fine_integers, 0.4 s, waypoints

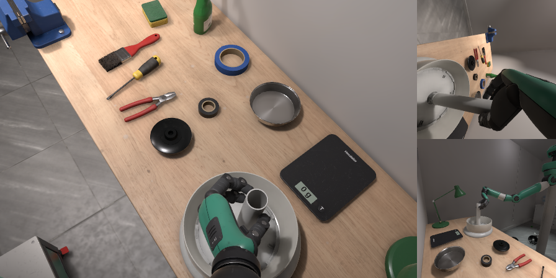R 799 -317 238, 76 4 -64, -5 100 0, 36, tips 21 26 153, 30 83 155, 6 83 155. Camera 612 -419 837, 30 38 -87, 82 -58 3
79946,-31712,23802,-565,22687,270,3600,2117,2646,15328,2989,8297,15468,558,8274,15451

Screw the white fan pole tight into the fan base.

80202,-31378,23653,4950,22305,-2304,1800,2432,6107,14311,2915,6067,14757,635,7039,15021
